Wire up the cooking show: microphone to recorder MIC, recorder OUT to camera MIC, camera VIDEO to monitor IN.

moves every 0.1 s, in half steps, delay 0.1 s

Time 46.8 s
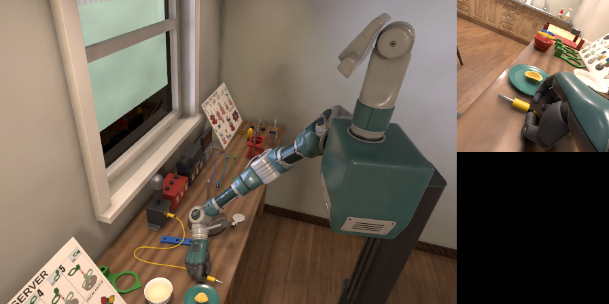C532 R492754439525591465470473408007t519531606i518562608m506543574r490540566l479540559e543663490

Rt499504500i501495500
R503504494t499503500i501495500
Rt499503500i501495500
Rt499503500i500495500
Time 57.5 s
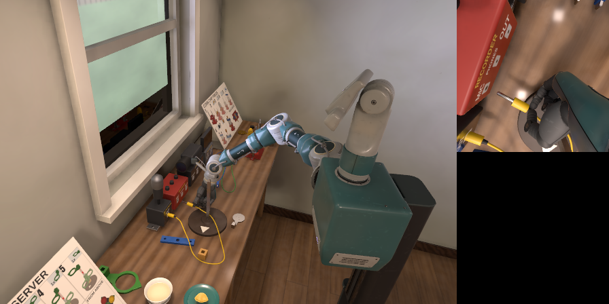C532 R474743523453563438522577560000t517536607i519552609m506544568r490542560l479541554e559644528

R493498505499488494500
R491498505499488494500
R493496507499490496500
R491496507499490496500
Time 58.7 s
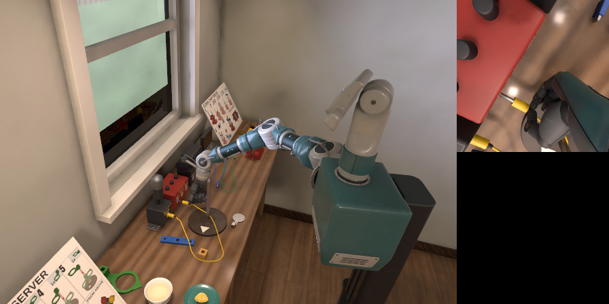C532 R469743526465564431520577561000t517536607i519552609m506544568r490542560l479541554e551648525

R492498501
R481496505
R474496508
R472494508
R473494506
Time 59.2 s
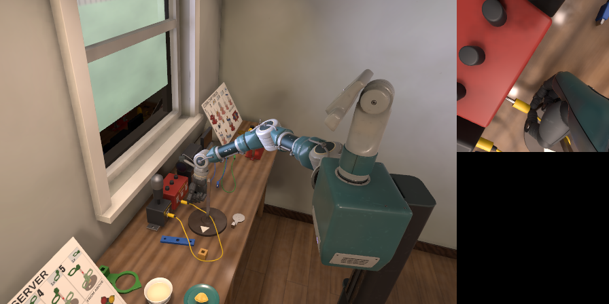C532 R467743527466564431520576561000t516536607i519552609m506544568r490542560l479541554e548649523

R471492505t502504498i501496497
R466490507i501495497m500500499
R462490508r500500499l500500499
Rt501505497m500500498
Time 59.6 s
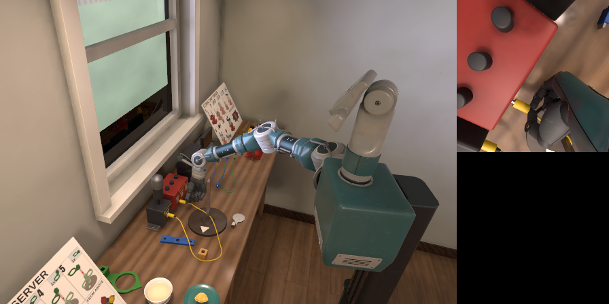C532 R466743528467564431521576561000t517536607i519553609m506544568r490542560l479541554e545650521

Ri501494496m500500498r500501498l500500498
R492496499
R500498498m500500499
R507500495
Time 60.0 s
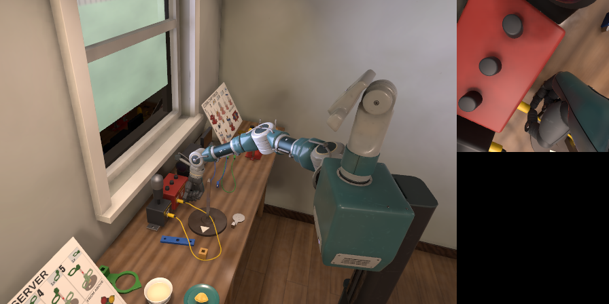C532 R463742528466564431520576561000t517537606i519553609m507544565r490542558l478541553e543651521

R511500494
hold
hold
R507498495
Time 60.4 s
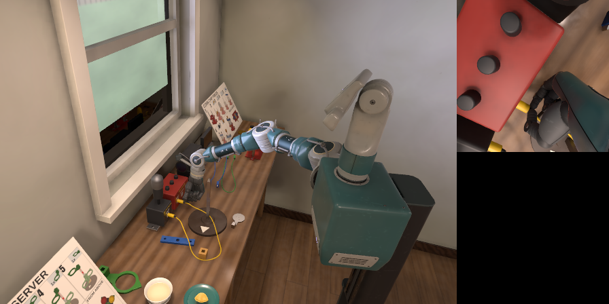C532 R463743528465564431520577561000t518536606i519552609m507544565r490542558l478541552e545650522

hold
hold
R501500496
R496500497
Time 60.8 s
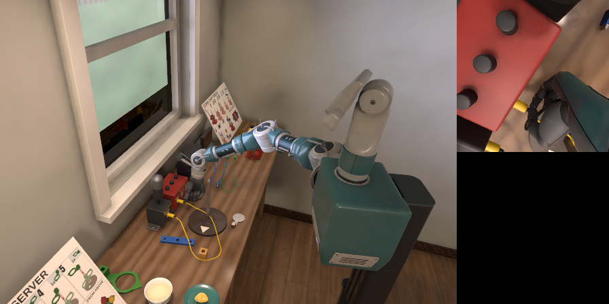C532 R464743528465564431520577561000t517538605i519550607m507544565r490542558l478541552e546650522

Rt500501500i500501500m500500502r500499502l501500502
Rt500496501i499508501m500498504l500500503
Rt500493502i498512501m500499507r500497505l500499503
Rt500492502m500501505r500497504l501497504
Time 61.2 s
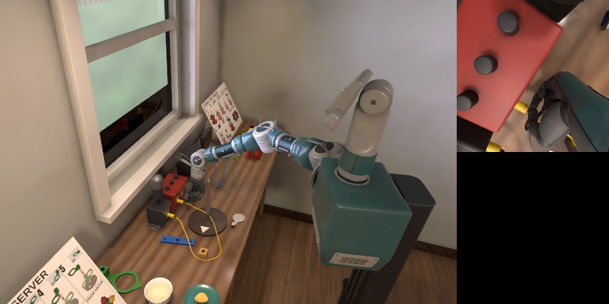C532 R464743528465564431520577561000t517538605i519552607m507543567r490542559l479541554e545650522

Rt500493502m500501504r500498504l501498503
Rt501498500i500502500r500500502
Rm500500502l500500501
Rt500501500r500501501
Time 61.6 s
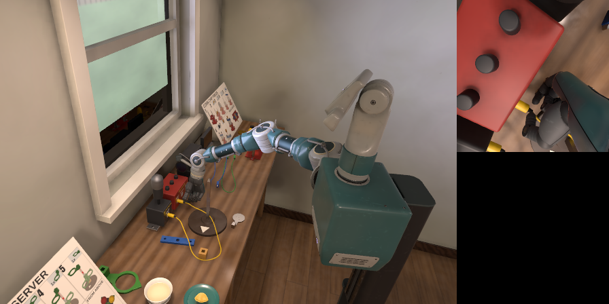C532 R464743528465564431520577561007t518531607i518562608m507544573r490539564l479538558e545650522

R506500489500500502500r500501501l500501501
R509502481502498502500r500501501
Rl500501501
R505498493r500500501
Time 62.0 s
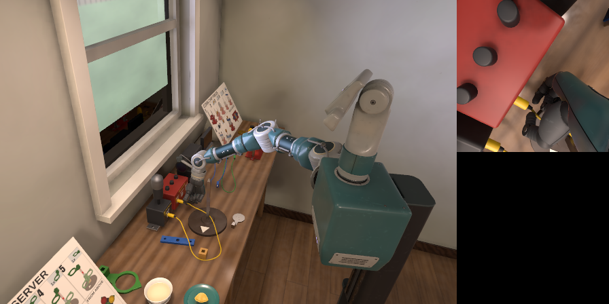C532 R465744526465564431519576562007t517531607i518562608m507544574r490540565l479539559e546650523

hold
R501498496t500505500i500495500
hold
Ri500495500
Ri500495500
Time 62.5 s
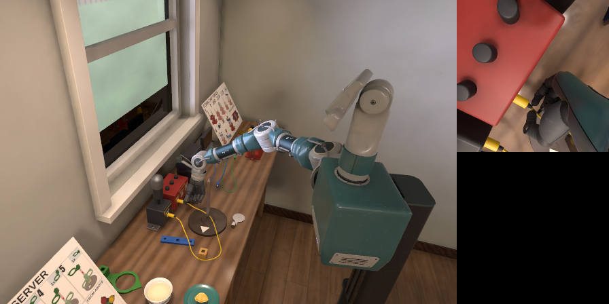C532 R465744526465564431518576562001t517535607i518558608m507544574r490540566l479539559e547650523

Rt500502499i500495500
Ri501495499
Rt500503499i500499499
Rt500504500
R498496500
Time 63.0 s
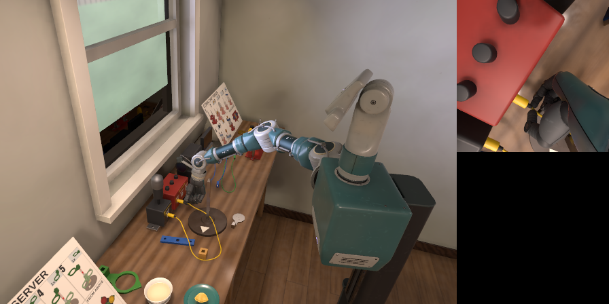C532 R465744526465564431518576562000t517536607i519554608m507544574r490540566l479539559e547650523

R489494502t501505500
R483492503t501505499
R479492503t502506499i500499500
R479492503t502503497i501496498r500500499
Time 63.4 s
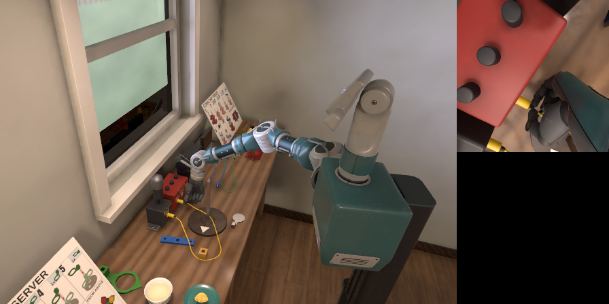C532 R463743526466564431519576562000t516538608i518556608m507544574r490540566l479539559e545650522

R479492503t502507495i501492496m500500498r500500497l500500498
R477490502t503511493i502488493m500500497l501500497
Rm500500497r500500497
R479492503m500500497r500500497l501501497
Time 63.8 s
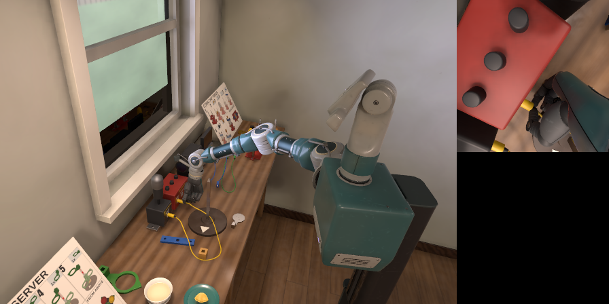C532 R462743527466564431520576562000t515539607i518557609m507544572r490540564l479539558e543651520

R479496503m500500497r500500497
R479498503m500500497r500500497l500500498
Rm500500497r500500497l500500498
hold
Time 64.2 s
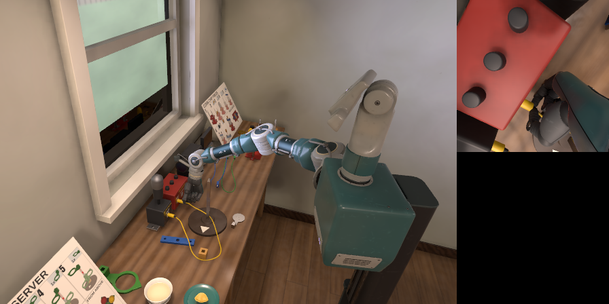C532 R462743527466564431520576562000t515539607i518556609m507544568r490540560l479540555e542652520

R478498498m500500497r500501498l500501498
R476498496
Rm500500497r499501498l500501498
hold
R478492498
Rm500501499r500502499
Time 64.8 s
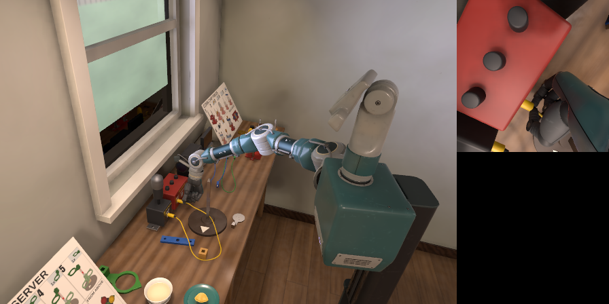C532 R462743527466565432520576562000t515539606i518556608m507544563r490541557l478541551e542652520

hold
R482492497
R495496495
R503498494
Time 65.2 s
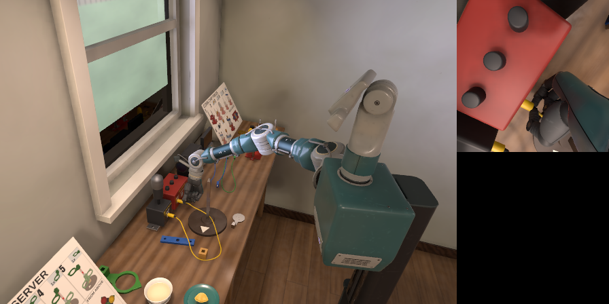C532 R462743527466565432520576562000t515539606i518556608m507545563r490542556l478541551e542651520

R507500493
R507500493
hold
hold
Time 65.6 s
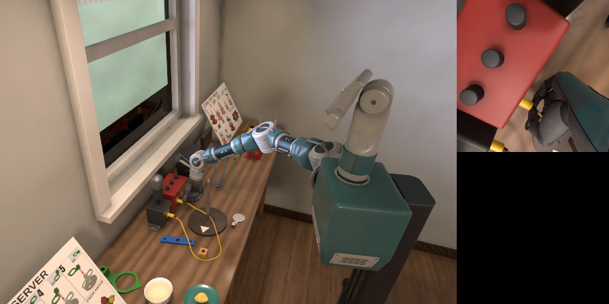C532 R462743526465564432519576562000t517539606i519555608m507545563r490543556l478541551e545650522

hold
Rt501506496i501494496m500499503r500499502l500500501
Rt501497500i500502499m500498507r500498506l501498505
Rt500491501i499508500m499499507
Rt500491501i499509500m499500505l501498507
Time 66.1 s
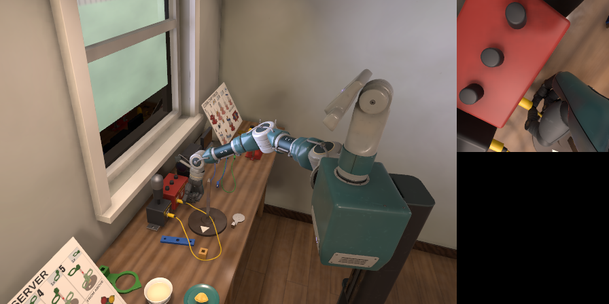C532 R463743526465564431518576562000t518538606i519556607m507544566r490541558l478541553e545650522

Rt499492501r500500502
Rt500497500i500502500m500500502r500500502l500500503
Rm500500502r500500502
Rm500500502r500500502
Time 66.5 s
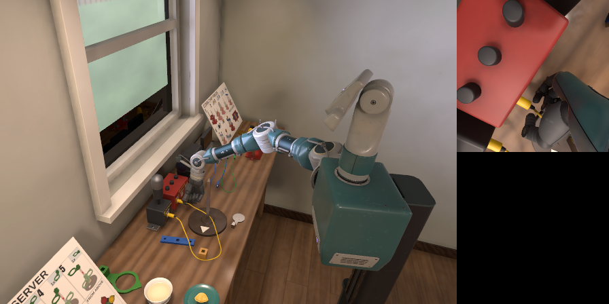C532 R463744526465564431518576562010t517529607i518564608m506544571r490540563l479539559e545650522

Rt500501500m500500502r500500502
Rm500500502r500500502
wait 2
R507486507
R513472516
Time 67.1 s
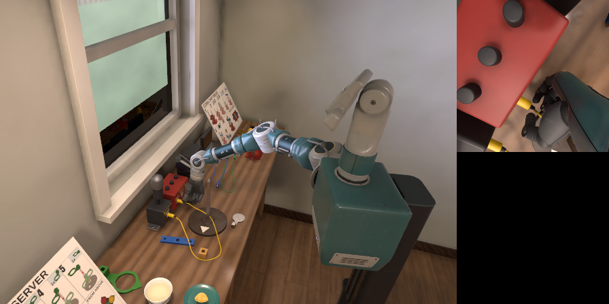C532 R463744526466564431518576562009t518530607i518564608m506543574r490540566l479539560e545650522

R517452521
R520442514
R527436507
R537438498
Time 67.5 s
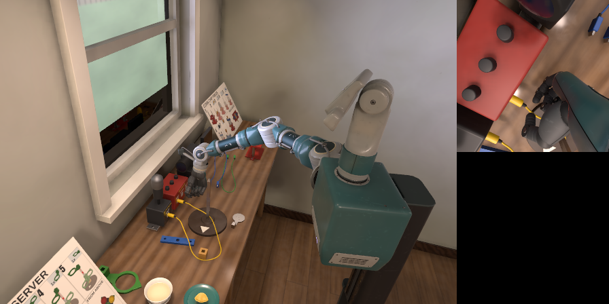C532 R466735530465564431518576562009t518530607i518564608m506543574r490540566l479539560e550646525

R542448491
R540462489
R526480490
hold
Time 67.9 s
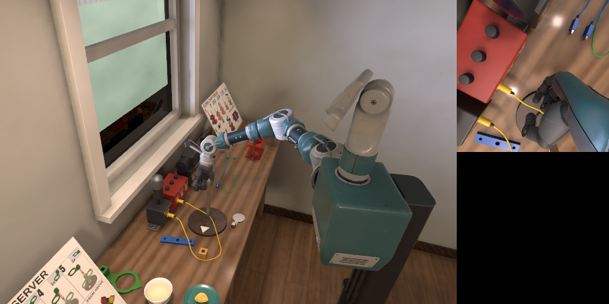C532 R474725529465564432519576562009t518530607i518564608m506543574r490540566l479539560e560639529

hold
hold
R503498496
R505492497e498490500
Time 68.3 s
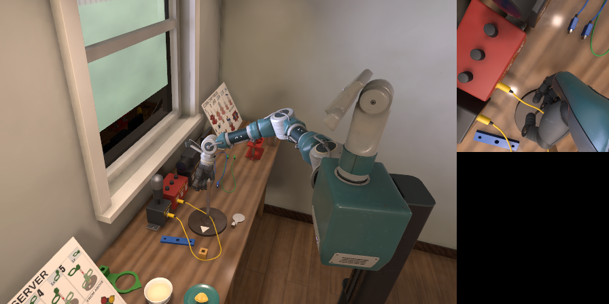C532 R474725529465564431518576562009t518530607i518564608m506543574r490540566l479539560e561639530

R503480496e496480499
R500462498e496466499
R502454498e498460500
R502452498e498460500
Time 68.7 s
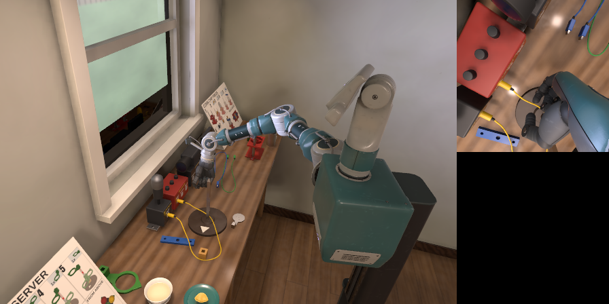C532 R474720529465564431518576562009t518530607i518564608m506543574r490540566l479539560e561635530

R503462496e498464498
Re496480497
R503494496
hold
